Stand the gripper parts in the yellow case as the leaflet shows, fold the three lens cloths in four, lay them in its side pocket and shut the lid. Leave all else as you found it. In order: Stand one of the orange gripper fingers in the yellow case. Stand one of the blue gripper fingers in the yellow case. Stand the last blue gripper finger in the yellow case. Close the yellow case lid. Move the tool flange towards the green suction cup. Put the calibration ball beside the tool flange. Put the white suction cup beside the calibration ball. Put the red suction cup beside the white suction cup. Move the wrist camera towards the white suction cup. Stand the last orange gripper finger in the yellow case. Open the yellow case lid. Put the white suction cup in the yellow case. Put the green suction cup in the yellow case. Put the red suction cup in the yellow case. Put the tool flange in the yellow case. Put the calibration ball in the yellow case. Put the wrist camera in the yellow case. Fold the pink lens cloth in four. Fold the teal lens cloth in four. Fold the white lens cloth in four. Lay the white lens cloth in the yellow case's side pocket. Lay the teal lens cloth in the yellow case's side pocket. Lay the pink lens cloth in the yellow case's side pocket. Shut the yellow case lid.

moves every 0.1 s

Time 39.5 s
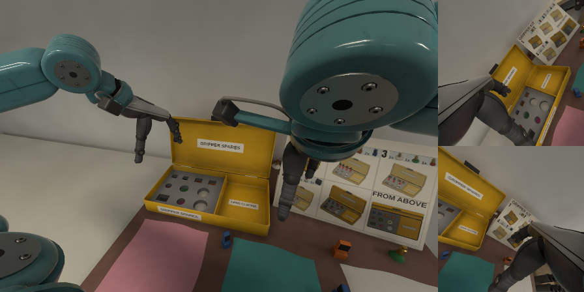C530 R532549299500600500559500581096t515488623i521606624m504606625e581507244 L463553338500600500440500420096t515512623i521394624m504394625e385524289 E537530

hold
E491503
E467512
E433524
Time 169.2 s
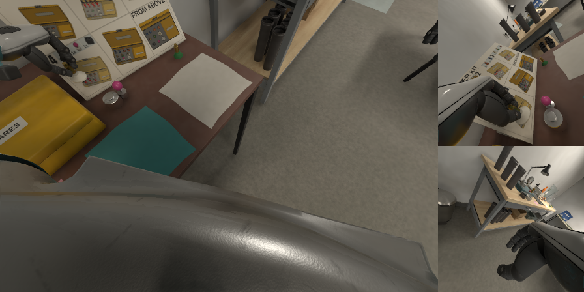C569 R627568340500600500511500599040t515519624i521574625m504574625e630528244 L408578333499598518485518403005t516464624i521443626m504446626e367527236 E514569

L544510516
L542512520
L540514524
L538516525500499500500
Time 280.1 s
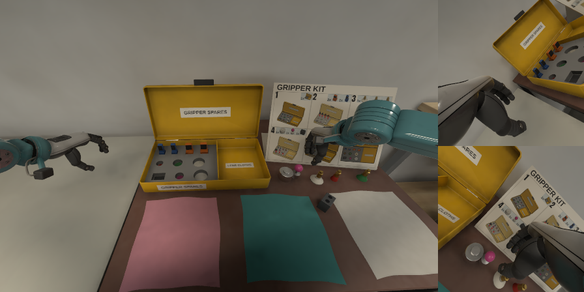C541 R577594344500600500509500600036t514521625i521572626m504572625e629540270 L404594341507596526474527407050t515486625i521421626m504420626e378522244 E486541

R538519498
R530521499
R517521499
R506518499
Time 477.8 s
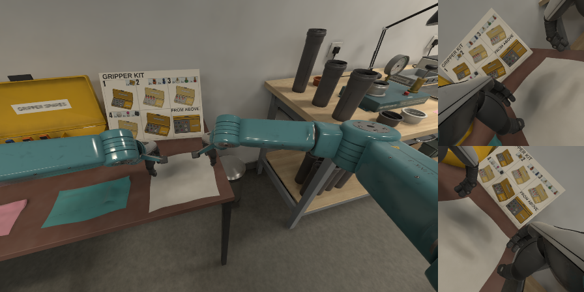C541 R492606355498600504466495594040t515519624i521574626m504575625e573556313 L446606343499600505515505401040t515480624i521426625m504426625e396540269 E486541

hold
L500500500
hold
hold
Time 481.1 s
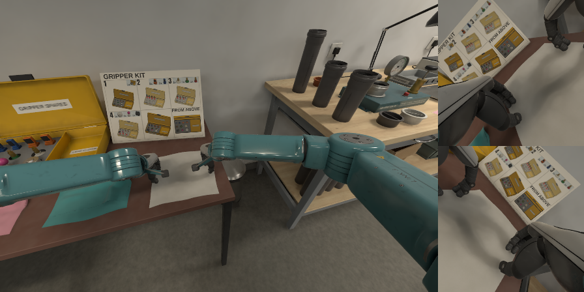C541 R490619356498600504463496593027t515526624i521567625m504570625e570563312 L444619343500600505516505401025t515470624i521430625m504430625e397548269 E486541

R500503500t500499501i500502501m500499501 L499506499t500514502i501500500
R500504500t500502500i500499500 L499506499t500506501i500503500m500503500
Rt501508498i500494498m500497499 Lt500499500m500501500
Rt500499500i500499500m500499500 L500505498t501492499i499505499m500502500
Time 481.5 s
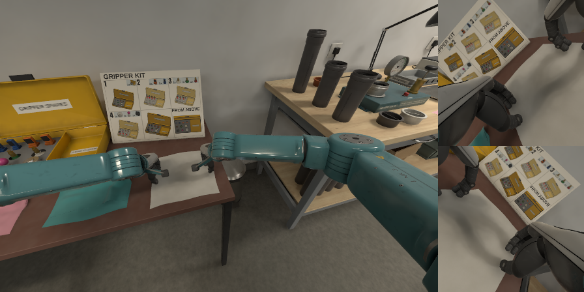C541 R490619356498600504463496593020t516531623i521563624m504567625e570563312 L444619343500600504516504401024t515471624i521432626m504432625e397548269 E486541

Rt500505499i500497499m500498499 Lt501485496i499509497m500503498
Rt500497501i500501501m500499500 Li500509497m500504498
Rt500498501m500499500 L499503501t501487496i500508498m500504499
Rt501505499i500496499m500498499 Lm500503500
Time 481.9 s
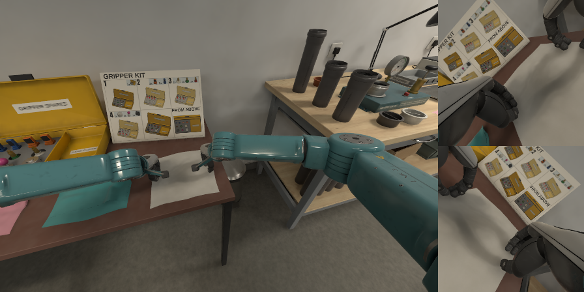C541 R490619356498600504463495593019t515531623i521564625m504566625e570563312 L444620343499600504516504401001t516456619i521442622m504437623e397548269 E486541

Rt500497501i500501500m500500501 L500502500t501495499i500504499m500503500
R501504500t500503499i500497499m500499500 L500503500t499516505i501493503m500498502
R500500500t501510497i500493498m500497499 L500500500i501491503m500497503
Rt501515496i499489497m500494498 Li501490504m499496503
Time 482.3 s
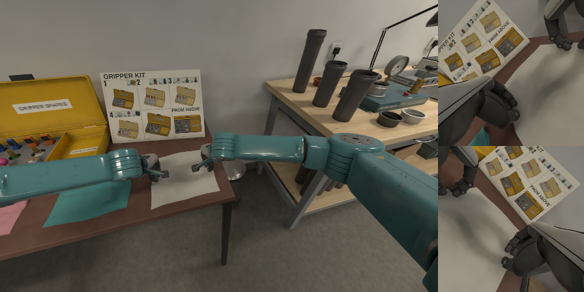C541 R490619355498600504464496593008t516538621i521558623m504564624e570563312 L444620343499600505516505401012t516464623i521437625m504437625e397548269 E486541

Lt499510503i500493502m499496502
Ri500495499m500496499 Lt499510502i500495501
Rt501505499i500495499m500497500 Lt500510502m500497501
Rt499485504i501510502m500504502 Lt500509502i500501500
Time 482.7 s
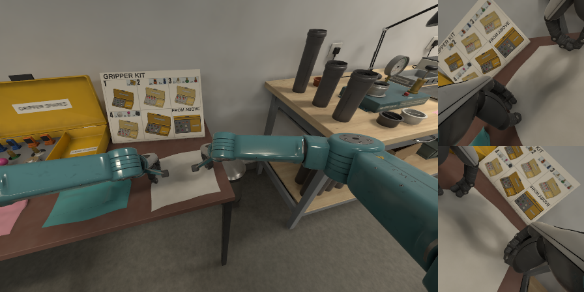C541 R490619356498600504464495593000t516544621i521554623m504559623e570563312 L444619343499600505516505401021t515469624i521432626m504434626e397548269 E486541

Ri500510502 Li500503499
Rt499488503 Lt500508501i500504499m501500500
Ri500503501 Lm500502499
Rt500497501 Lt500506501m500502499
Rt500497501
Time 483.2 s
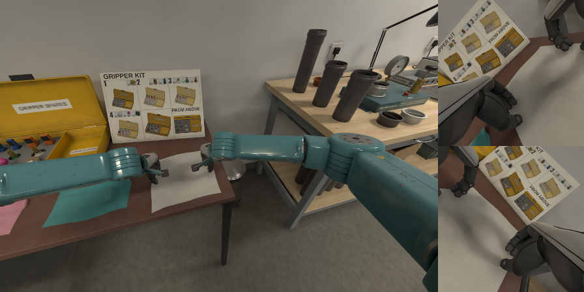C541 R490619356498600504464495593019t515530624i521564625m504564625e570563312 L444619343500600504516504401022t515472624i521436625m504435625e397548269 E486541

Lt500504501
R500497501500499500500 L500500500500501500500
R500494501500498500500t500497500 L500496500500502500500
R500494501500498500500t500499500 L500496500t500502501
Rt500501500 L500497500t500498500
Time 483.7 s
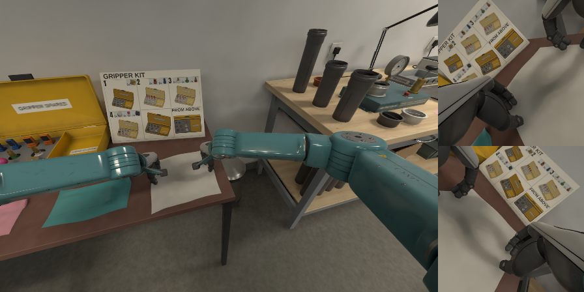C541 R490617356498600504462495592021t515528625i521564625m504564625e571562312 L444618343500600504515504401025t515476625i521436625m504435625e396547269 E486541

Lt500496499
Lt500496499
Rt500498500i500503500m500503500 Lt500500499i500497500m500498500
Rt500492500i500508500m500509500 L500500499t500507500i500492500m500492500
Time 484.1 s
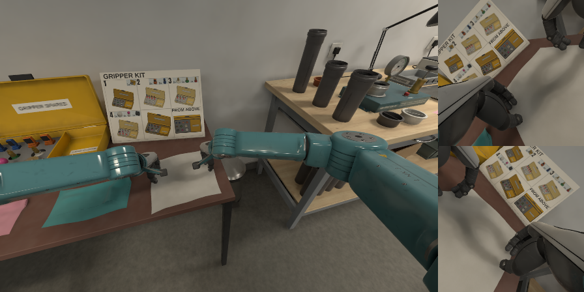C541 R490617356498600504461496592021t515529625i521565625m504564625e571561312 L444618343500600504515504401022t515472624i521435625m504435625e396547269 E486541

R499500500t500487500i500513500m500513500 L500499499t500512500i500487500m500487500
R499500501i500510500 L501499499
R499500501 L501499499
R499500501 L501499498
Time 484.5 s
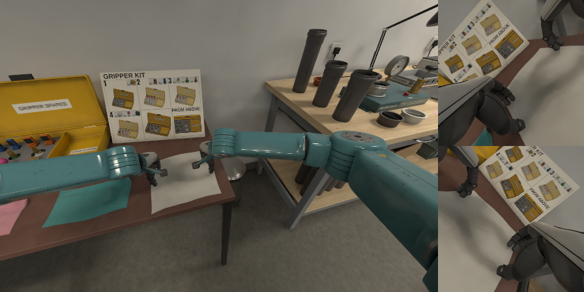C541 R489617356498600504461496592045t515517625i521577625m504577625e571561312 L444618342500600504515504401045t515483624i521423625m504423625e396547268 E486541

R499499501
R499499501500501500500 L500499499
L500499499
L500499499
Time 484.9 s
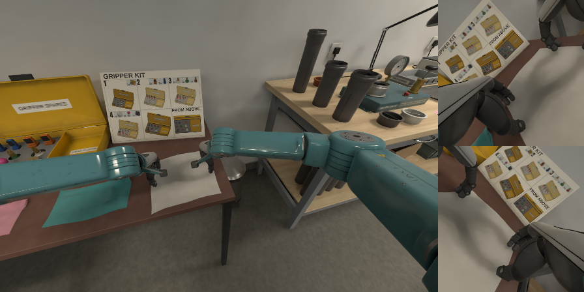C541 R489617356498600504462496592046t515516625i521578625m504577625e570561312 L444617342500600504515504401047t515484624i521422625m504422625e396547268 E486541

hold
hold
R500502500 L500502500500500501500
R500504500500499499500 L500504499
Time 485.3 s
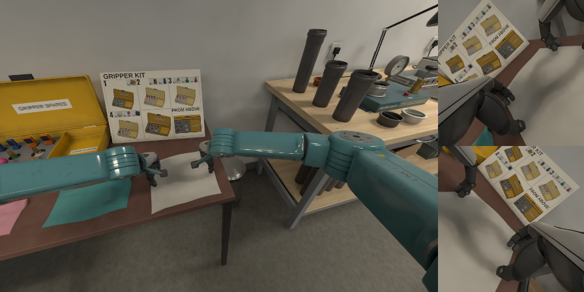C541 R489617356498600504462496592046t515516625i521578625m504577625e570562312 L444617342499600504515505401047t515484624i521422625m504422625e396547268 E486541

R500505500 L500506499
R500505500 L500505500
hold
L501501500
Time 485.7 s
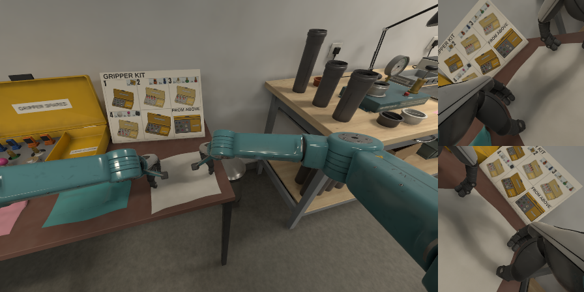C541 R489619356499600504461496592046t515516625i521578625m504577625e570562312 L444619341499600504515505401047t515484624i521422625m504422625e396548268 E486541

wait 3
R500501500 L500501500
R500503500 L500502500
L500503500t501501500
R500504500t500502500i500498500m500498500 Lt501499500
Lt501495500i500503500m500502500
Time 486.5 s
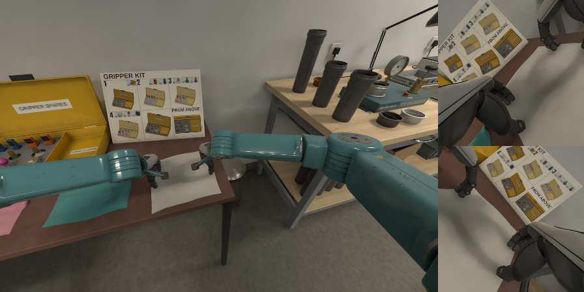C541 R489619357499600504461496592046t514516624i521577625m504576625e569562312 L444619342499600504515504401046t515483624i521423625m504422625e396548269 E486541

Rt501504500i500497500m500498500 Lt501489499i499506499m500504499
Rt501505500 Lt502480496i499512498m500507498
Rt501513498i500494499m500497499 Lt502473492i499517496m500510497
R500503501t501503500i500498500m500499500 L500503501t499508501i500497501m500500501
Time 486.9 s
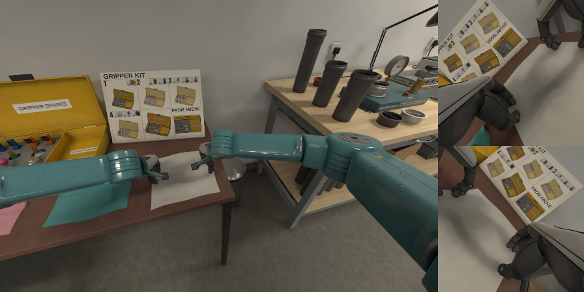C541 R489619356499600504461496592034t515523624i521572625m504574624e569562312 L444620341499600504515504401012t516461620i520438623m504431623e396548269 E486541

Rt501508499i500494499m500497500 Lt499515504i501493502m500498502
Rt500498501i500500501m500499501 L500501500
R500503500t500502500i500498500m500499500 L499504499t500506502i500499501m500501501
Rt501510498i500493499m500496499 Li500501500m500502500
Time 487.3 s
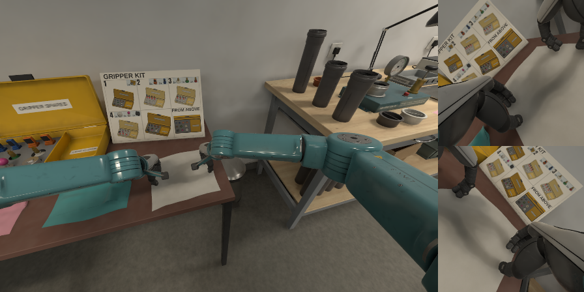C541 R489619357499600504461496592031t515525624i521570625m504572625e569563312 L444619342499600505515505401029t515473624i521429625m504429626e396549269 E486541

Rt500501500i500497500m500496500 Lt500502501i500502500m500503500
R500503500t500503500i500497500m500498500 Lt500500501m500501500
R500503500t499497502i500500501m500500501 L499504499t500494499i500505499m500503499
Rt500497501 Lt501484496i499511497m500506498
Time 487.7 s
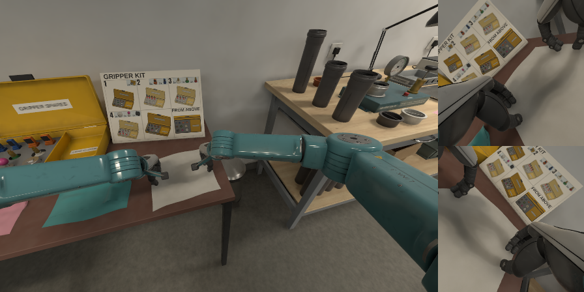C541 R489619357499600504461496592023t515530624i521566625m504570625e569563312 L444619342499600504515504401022t516470623i521433625m504432625e396548269 E486541

Rt501506498i500494498m500496499 Lt502475491i499517495m500509497
Rt500498501i500500499m500498500 Lt502480493m500508498
Rt500501500i500498500m500499500 Lt500495499i500504500m500503500
Rt500506499i500495499m500499499 L500501500t499519506i501491503m500494503
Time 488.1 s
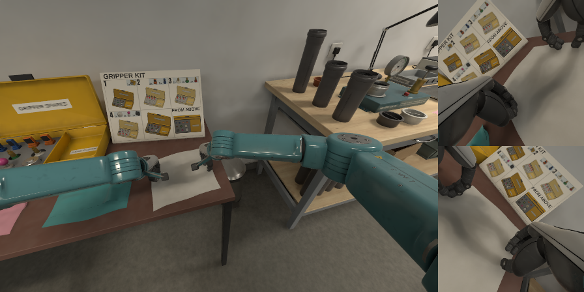C541 R489619357499600504461496592018t516532623i521563625m504567625e569563312 L444620341499600504515505401000t516454619i520443623m504440623e396549269 E486541

Rt500498501i500501501m500498500 L500502501t499517505i501492503m500494503
Rt500498501i500501500m500499500 L500503501t499513504i501491503m500495503
R500504501t500505499i500497499m500497500 Lt499510503m500496502
Rt500496501i500501500m500501500 L500505499t499510503i500495502
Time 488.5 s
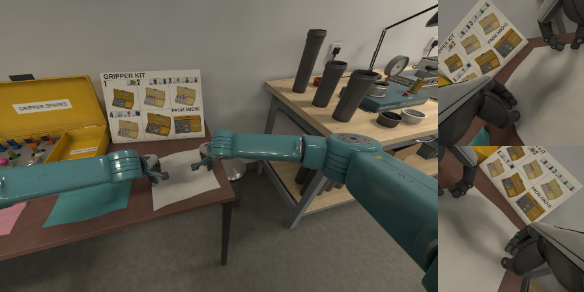C541 R489620357499600504461496592012t515536623i521560624m504565625e569563312 L444620342499600505515505401013t515464623i521436625m504436625e396549269 E486541

R501504500t500502500i500498500m500499500 Lt500511503m500497502
Rt500493502i500503501 Lt500512503
Rt500491503 Lt500513502
Rt499490503 Lt500514502i500499500m500498501
Rt499490502 Lt500514502
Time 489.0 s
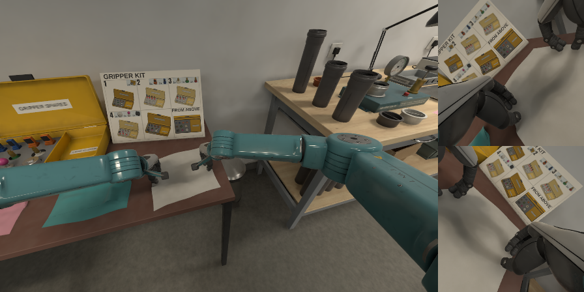C541 R489619357499600504461496592016t515533624i521563625m504564625e569563312 L444619342499600505515505401018t515467624i521434626m504436626e396549269 E486541

Rt499491502m500500501 Lt500514502
Rt500491501 Li500502499m500498500
Lt500512502
Rt500492501
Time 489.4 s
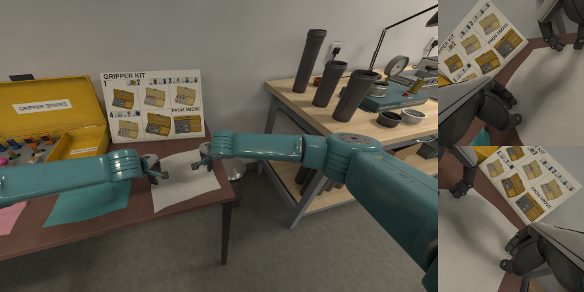C541 R489619357499600504461496592020t515529624i521563625m504565626e569563312 L444619342499600505515505401022t515471624i521435625m504434626e396549269 E486541

Li500501500m500501499
Lt501500500i500502499m500503498
Rt500494501 Lt501494499i500505499m500505499
R501505499t500495501 Lt501489497i500507498m500505499
R500500499 L499501499t501488497i500507498m500504499
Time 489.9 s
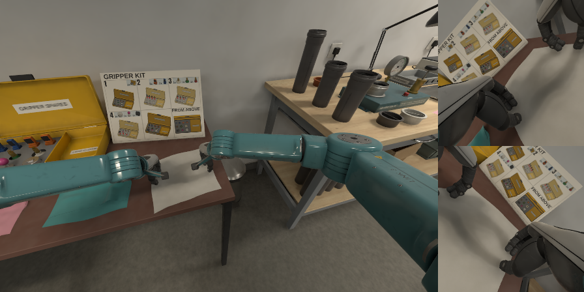C541 R489619357499600504461496592021t515528624i521563625m504565626e569563312 L444620342499600504514504401013t515468623i521440624m504438625e396549269 E486541

R500495500 L499496500t500503501i500496501m500497500
R500494500t501498501 L500493501i500493502m500496501
Rt500503500
Rt500505499
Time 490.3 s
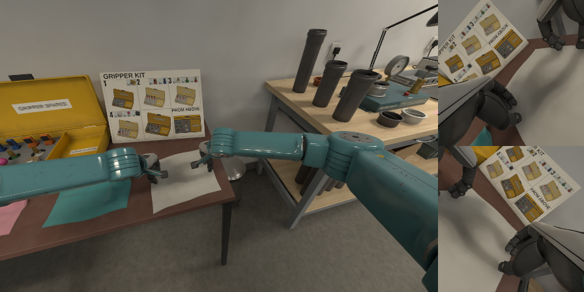C541 R489617356499600504461496592024t515525625i521563625m504565626e570562312 L444618341499600504515504401018t515470624i521436625m504436625e396548268 E486541

hold
Rt500503499
hold
Rt500495500i500506501m500505500 L500500500500499500500t500505500i500495500m500495500
R500500501499499500500t500489500i500512500m500511499 L500500499499498500500t500511500i500489500m500489500
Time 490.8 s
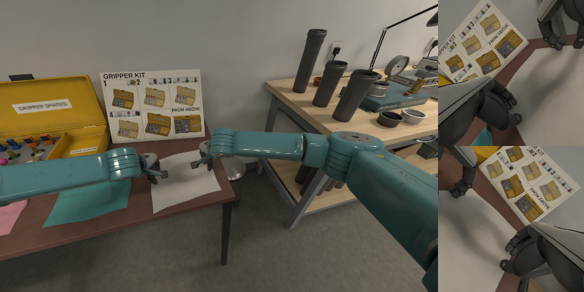C541 R489617356499600504461496592022t515528624i521565625m504566626e570562312 L444618341499600504515505401022t515472624i521435625m504434625e396548268 E486541

R500500501498498500500t500485500i500516500m500515500 L501499498499497500500t500515500i500485500m500485500
R499499502499497500500t500485500i500515500m500515500 L501499498499496500500t500515500i500485500m500485500
R499499501499497499500 L501499498498496500500
R499499501499497499500 L501500498498497499500
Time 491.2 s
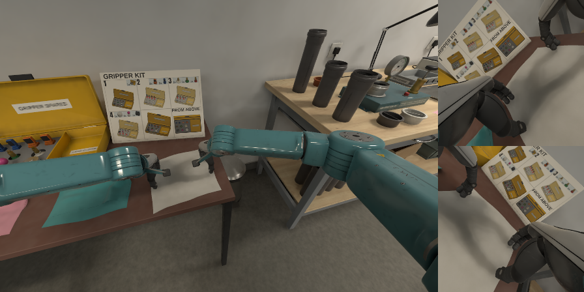C541 R489617357499600502458498591057t515511624i521583626m504583625e570561312 L444617340499600502520502402056t515488624i521417625m504417625e397548269 E486541

R499500501499498500500 L500499498499497499500
R499500501499498500500 L500499498499496500500
R499499501498497499500 L501499498499496500500
L501499499499497499500
